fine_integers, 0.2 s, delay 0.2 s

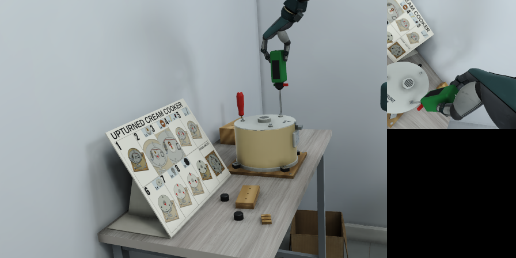R 180 -463 363, -23 -10 -97, 55 -83 -5, 34, tips 24 21 124, 23 71 125, 7 69 125. Base. Camera 1092 635 499, -44 -86 -25, -87 48 -10
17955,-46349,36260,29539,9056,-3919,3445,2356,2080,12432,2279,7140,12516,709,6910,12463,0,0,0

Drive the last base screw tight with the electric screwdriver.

17922,-46320,35845,29567,9052,-3933,1946,2376,6482,10624,2045,4782,11782,589,5087,11669,1,-1,-2
